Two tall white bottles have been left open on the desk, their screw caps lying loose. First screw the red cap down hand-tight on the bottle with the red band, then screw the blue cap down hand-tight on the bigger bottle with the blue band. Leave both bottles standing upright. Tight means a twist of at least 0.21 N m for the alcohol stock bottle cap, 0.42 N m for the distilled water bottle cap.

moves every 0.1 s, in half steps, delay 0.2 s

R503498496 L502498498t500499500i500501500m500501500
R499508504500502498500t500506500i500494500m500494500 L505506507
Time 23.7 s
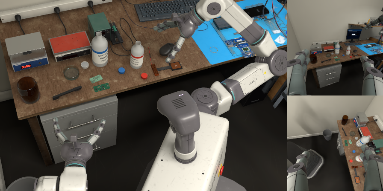C555 R539731469438578491476493597126t500425646i512574647m488574647e648744464 L469739384495522597600500505126t500575645i512426647m488426647e460804277

R497526518503506492500t500512500i500489500m500489500 L512518524500502500500
R495552534504512488500t500511500i500489500m500489500 L521534546498504500500t500498501i500502501m500502501
R493574547507518483500t500509499i500490499m500490499 L528550565498506500500t500491503i500507502m500507502
R492584555507520481500t500507500i500489500m500489500 L531558574498506502500t500496500i500503500m500503500
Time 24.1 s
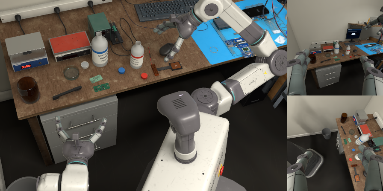C555 R538738473442581495481492598110t500436646i512563647m488563647e649743463 L471743390496523597600500504126t500574646i512427647m488427647e460805279

R491590557509520481500t500506500i500489500m500489500 L535562578498506502500t500490503i500508502m500508502e513530547
R491590557509520481500t500506500i500488500m500488500 L535560578498506500500t500502498i500499499m500499499e516530551
R492588555511522481500t500506500i500489500m500489500 L535560576498508500500t500500499i500501500m500501500e519528549
R492588555511522483500t500507500i500489500m500489500 L533560576498508500500t500492501i500507501m500507501e519526547
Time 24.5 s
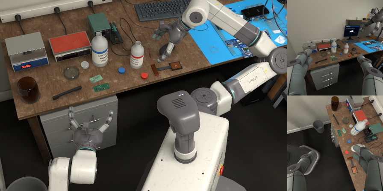C555 R536757486454588507493489599089t500444646i512550647m488550647e649739462 L478756407500525597600500499115t500566648i512434648m488434648e463811288

R491588557513522484500t500508500i500488500m500488500 L533560576498506500500t500500499i500500499m500500499e519524547
R489590557513522484500t500509500i500488500m500488500 L533560578498506500500t500498499i500501499m500501499e521522548
R490588555512522486500t500509500i500495500m500495500 L533560576498506500500i500500498m500500498e521520548
R490590555510522485500t500509500i500495500m500495500 L535560576498506500500t500498499i500502499m500502499e523520548
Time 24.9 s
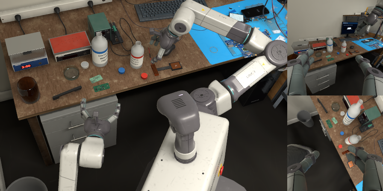C555 R534777499467592520507481598066t500453646i512536647m488536647e644733466 L485770424505526596600500494112t500565647i512435648m488435648e467816298

R492590551506522487500t500509500 L533560576498508502500t500497499i500503499m500503499e523516548
R491594547500520486500t500500499i500498500m500498500 L533558578498508502500t500497500i500504500m500504500
R492596541492520487500t500509498i500491498m500491498 L533560576498506500500
R493598533482518485500t500503500i500499500m500499500 L535560578500506500500t500488502i500510502m500510502
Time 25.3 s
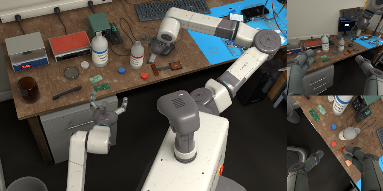C555 R532797511481594527520476595053t500462646i512532647m488532647e635731476 L492783441511528595599501489105t500561646i512439647m488439647e471820309

R496592526476516486500t500505500 L533560576500506500500t500498500i500504500m500504500
R497582518474514488500t500505500i500498500m500498500 L533560576500506500500t500500499i500504499m500504499
R497570510473512490500t500502500i500501500m500501500 L533558574500508500500t500502499i500501499m500501499e526502555
R497554508479510491500 L532552570500506500500t500499499i500502499m500502499
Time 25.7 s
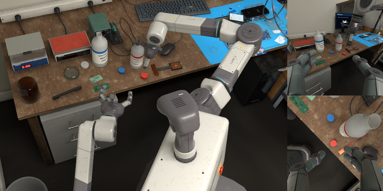C555 R531818517494599512530490595045t500467645i512530647m488530647e624738487 L499797458515529595599500484094t500557646i512446647m488446647e476821319

R499540506485506494500 L529548563500506500500t500497500i500501500m500501500
R500520502490504497500 L523538550500504500500t500492500i500507500m500507500
Ri500501500m500501500 L515528535500504500500t500498500i500501500m500501500
L509512518t500496500i500504500m500504500
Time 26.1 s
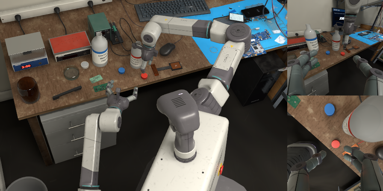C555 R531828519500600500535500594044t500468645i512530646m488530646e618743492 L505808473520529594598500479088t500554646i512448646m488448646e480821329

L505502505t500501500i500498500m500498500
hold
L500498498
R500498498
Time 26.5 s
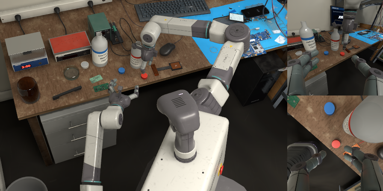C555 R531828519500600500535500594045t500468645i512531646m488531646e618743492 L506810475520529593598500479086t500552646i512449646m488449646e481820331

hold
L501494496
R503494496 L503492494
hold
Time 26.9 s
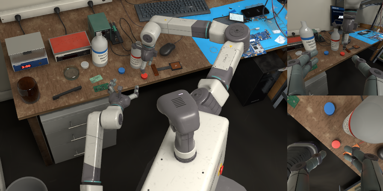C555 R531828519500600500535500594045t500468645i512531646m488531646e618744492 L506810475520529593598500479087t500553646i512449646m488449646e481820331

hold
hold
R500512498
R500532498t500501500i500498500m500498500
R502554498t500503500
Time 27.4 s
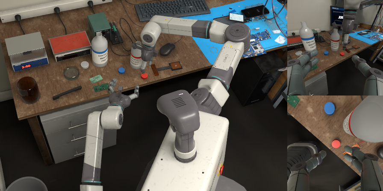C555 R531828519500600500535500594045t500468645i512531646m488531646e618744492 L506810475520529593598500479087t500553646i512449646m488449646e481820331

R502566500t500501500
R500562500502498500500t500502500i500498500m500498500
R500548500t500506499i500495499m500495499
R500532498t500504500i500496500m500496500
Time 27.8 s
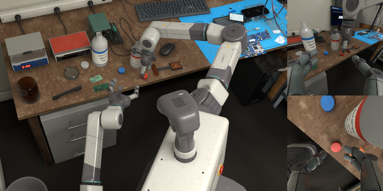C555 R531841519500600499535501594042t500470645i512529646m488529646e614747494 L506810475520529593598500479087t500553646i512449646m488449646e481820331

R502516498t500504500i500496500m500496500
R502506498t500503501i500496501m500496501 L501496496
Rt500504501
Ri500495500m500496500
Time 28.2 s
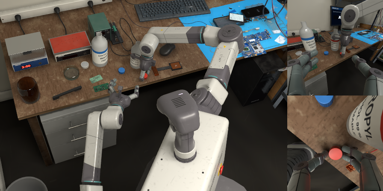C555 R531846519500600501534500594034t500474645i512525646m488525646e613748495 L506810475520529593598500479087t500553646i512449646m488449646e481820331

Rt500506500i500494500m500494500
Ri500494500
Rt500501500i500499500m500495500
R502502498m500499500
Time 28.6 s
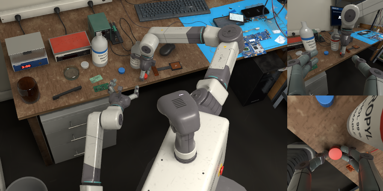C555 R531846519500600500534500594029t500476646i512521647m488521647e613749495 L506810475520529593598500479087t500553646i512449646m488449646e481820331

R502482498m500500499
R502452498t500506498i500496499m500496499
R500418498t500516494i500488496m500488496
R501400494t500525490i500481493m500481493e518486489
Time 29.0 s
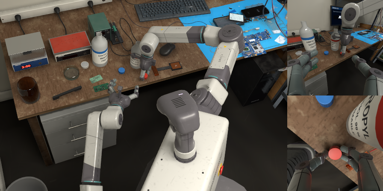C555 R531842519500600500534500594028t500476646i512521647m488521647e614747494 L506810475520529593598500479087t500553646i512449646m488449646e481820331

R501396496500496498500t500532484i500474489m500475489
R500400500500490500500m500474489
R499398508500480500500i500474489
R498404510500474500500
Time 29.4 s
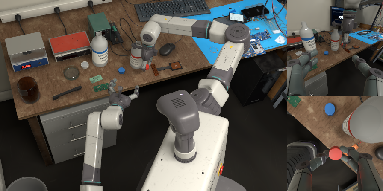C555 R531822519500600501531499595023t500479645i512520646m488519646e619743491 L506810475520529593598500479087t500553646i512449646m488449646e481820331

R499438506498480498500 Le485484504
Le463468502
L500496498e453458503
Le455458503
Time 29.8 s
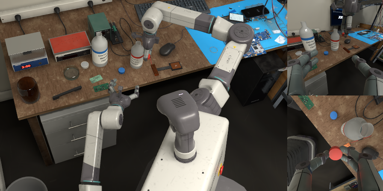C555 R530809521500600500518500598023t500479645i512520646m488519646e619742491 L506810475520529593598500479087t500553646i512449646m488449646e477817331

R500488500502496500500 L502498502e462458508
R499452508502474500500 L505506519e484470524
R494420523500448500500 L512514542
R487422545500432500500 L520524570498500500500e520472568
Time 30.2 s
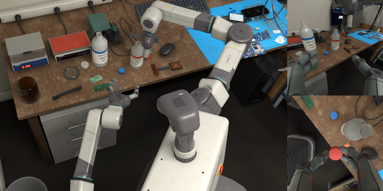C555 R530805522500600501510499599023t500479645i512520646m488519646e619742491 L506811477520529593598500479087t500553646i512449646m488449646e470810333

R482442562500428500500 L521530588e530464583
R481470568500434500500 L519528586e538466581
R484490564500446500500 L517524573
R486496550500460498500 L514514555
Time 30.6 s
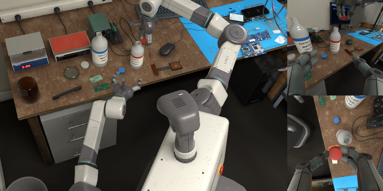C555 R526793534500600500462500592023t500479645i512520646m488519646e612749495 L510817494521530593598500479087t500553646i512449646m488449646e476804348

R491496531502474498500 L509508534
R496496514502486500500 L506502515
hold
hold
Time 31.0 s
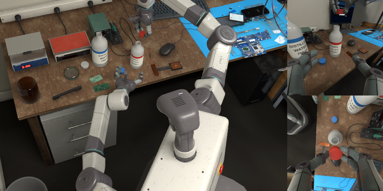C555 R524793543500600500443500582023t500479645i512520646m488519646e605754498 L512820503521530593598500479087t500553646i512449646m488449646e482801356

hold
hold
R501498496
R495504493
R490512488
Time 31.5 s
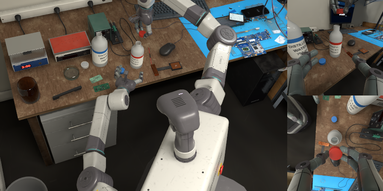C555 R524793543500600500443500582023t500479645i512520646m488519646e605753498 L511820503520530593598500479087t500553646i512449646m488449646e482801356

R484522483
R481526481
R486524486
R495522491
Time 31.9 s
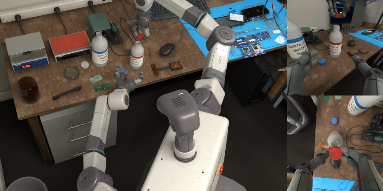C555 R521798540500600500443500582023t500479645i512520646m488519646e604755498 L512820503520530593598500479087t500553646i512449646m488449646e482801356

R503520496
R503518496
R500516498
R500514498t500529486i500473488
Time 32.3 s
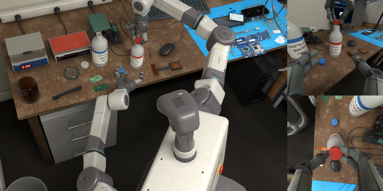C555 R520803539500600500443500582023t500479645i512520646m488519646e605755498 L512820503520530593598500479087t500553646i512449646m488449646e482801356

R502512498
R503508496
R503502496
hold
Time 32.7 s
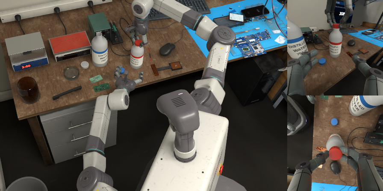C555 R520806539500600500443500582023t500479645i512519646m488519646e605754498 L512820503520530593598500479087t500553646i512449646m488449646e482801356

R500502498
hold
R502502498500504500500
R502502498500526500500
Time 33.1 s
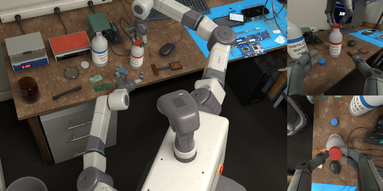C555 R520806539500600501443499582023t500479645i512519646m488519646e605754498 L512820503520530593598500479087t500553646i512449646m488449646e482801356

R501502496500554500500
R501502496498582500500
R500502498498600500500
R500502498500608500500
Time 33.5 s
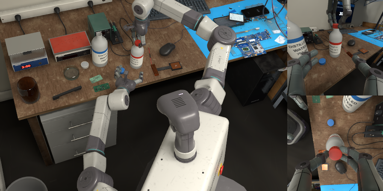C555 R520806539499600501475499597023t500479645i512519646m488519646e605754498 L512820503520530593598500479087t500553646i512449646m488449646e482801356

R500504498500612500500
R500504498498612500500
R500502498498614500500
R500504498500612500500
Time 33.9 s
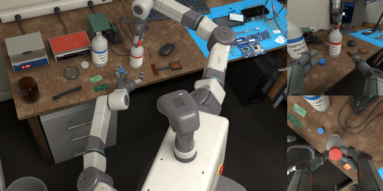C555 R519806539500600501552500586023t500479645i512519646m488519646e605755498 L512820503520530593598500479087t500553646i512449646m488449646e482801356

R500504498500612500500
R500502500500612500500
R500504500500612500500
R502504498500610502500
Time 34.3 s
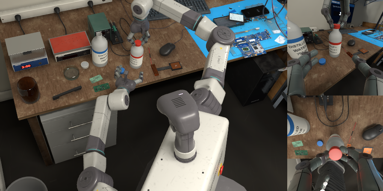C555 R519807540500600501598500521023t500478645i512519646m488519646e604755499 L512820503520530593598500479087t500553646i512449646m488449646e482801356

R502504498500610502500
R502504498500612500500
R502504498500612500500
R502504498500612502500
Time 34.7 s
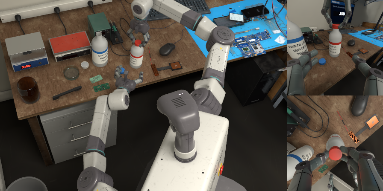C555 R519807540500600501583500445023t500478645i512519646m488519646e604756499 L512820503520530593598500479087t500553646i512449646m488449646e482801356

R502504498500612502500
R504504499500612500500
R504504499500608500500
R504504499500590500500
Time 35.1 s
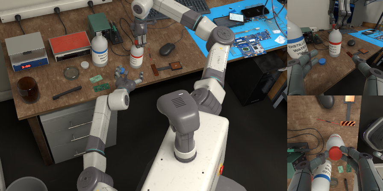C555 R519807540500600500517500401023t500478645i512519646m488519646e604755499 L512820503520530593598500479087t500553646i512449646m488449646e482801356

R504504499500568500500
R502504498502540500500
R502504498502514498500
hold
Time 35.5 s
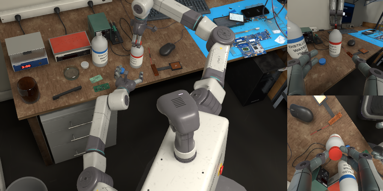C555 R520807540499600500468500405023t500478645i512519646m488519646e604755498 L512820503520530593598500479087t500553646i512449646m488449646e482801356

hold
R503484496
R501466492
R496452473 L503494494
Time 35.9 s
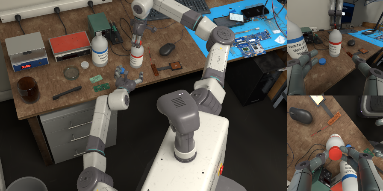C555 R520806540500600500466500406023t500478645i512519646m488519646e604755498 L512820503520530593598500479087t500553646i512449646m488449646e482801356

R490450446
R486464423 L503492492
R485482415
R483494412 L503496494502500498500
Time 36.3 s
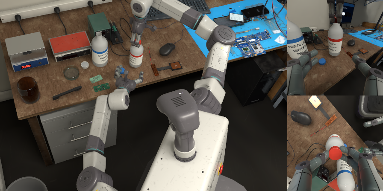C555 R518798531500600501466501406023t500478645i512519646m488519646e605754498 L512820503520530593598500479087t500553646i512449646m488449646e482801356

R483496412 Lt500496500i500503500m500503500
R484496421 L503496494t500491500i500509500m500509500
R487496429 Lt500488500i500512500m500512500
R490496444 Li500512500m500512500
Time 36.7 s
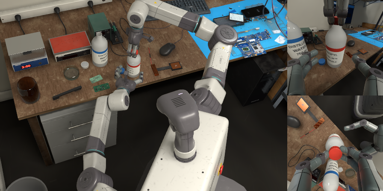C555 R514798513500600501466501406023t500478645i512519646m488519646e606753498 L512820503521529593598499479080t500549646i512452646m488452646e482801355

R494496461 Li500512500m500512500
R497494479 Lt500496500i500512500m500512500
Lt500501500i500499500m500512500
Lt500487498i500507499m500506499
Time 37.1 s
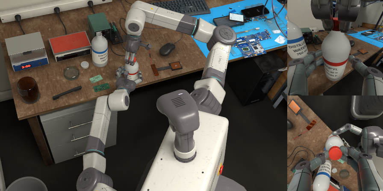C555 R512798505501600501466501406023t500478645i512519646m488519646e605754498 L512820503521529593598499479060t500541646i512464647m488465647e482801355

Lt500473494i500516497m500514497
R501494496498500502500 Lt500463489i500525494m500522494
Li500526493m500524493
Lt500465489i500529492m500527492
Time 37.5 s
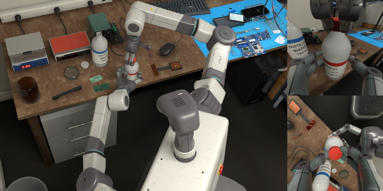C555 R512798505500600501466501406023t500478645i512519646m488519646e605754498 L512820503521529593598499479057t500539645i512464646m488466647e482801355

hold
R500496498500504500500
R501496496500522500500
R503496496498542500500
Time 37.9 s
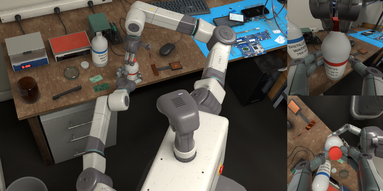C555 R512798505500600501465501406023t500479645i512519646m488519646e605754498 L512820503521529593598499479056t500538645i512465646m488466647e482801355

R503494496498554502500
R503494496500558502500
R503494496500556500500
R501496496500550500500i500474488m500474488
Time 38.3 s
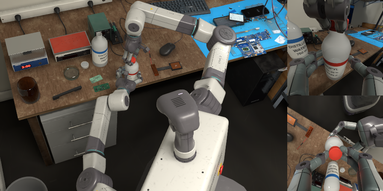C555 R512798505500600501435501424023t500479645i512519646m488519646e605754498 L512820503521529593598499479056t500538645i512465646m488466647e482801355

R501496496500544502500
R501494496500540502500 L503496496500498500500
R503494496500538500500
R503494496500534500500
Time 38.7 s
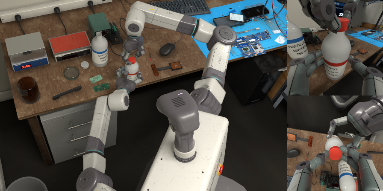C555 R512798505500600501414501450023t500478645i512519646m488519646e605754498 L512820503521529593598500479056t500538645i512465646m488466647e482801355

R501496496500528502500
R501494496500524502500
hold
hold
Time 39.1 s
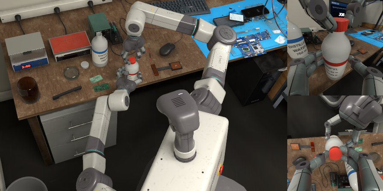C555 R513798505500600501405501468023t500478645i512519646m488519646e605753498 L512820502521529593598499478056t500538645i512465646m488466647e482801355

hold
Lt500482496i500515497m500514497
Lt500501500i500501500m500501500
Li500499500m500499500
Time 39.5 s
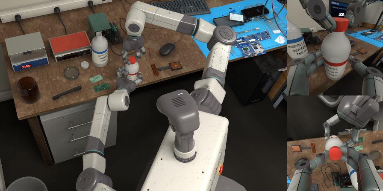C555 R513798504500600501405501469023t500478645i512519646m488519646e605753498 L512820502521529593598499478057t500538645i512464646m488465647e482801355

Lt500501500i500499500m500499500
Lt500502500i500499500m500498500
Lt500502500i500498500m500498500
R503496496498502500500 Lt500504501i500495500m500494500
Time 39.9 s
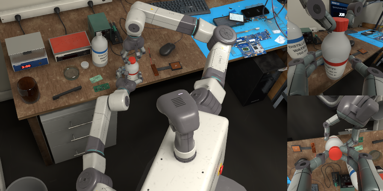C555 R512798505500600501405501470023t500478645i512519646m488519646e605753498 L512820503520529593598499479062t500541645i512462647m488463647e482801355

Li500496500m500494500
R502496498 Lt500502500m500496500
R500494498 Lt500499500m500499500
R503494507 L503494496t500505500i500494500m500494500
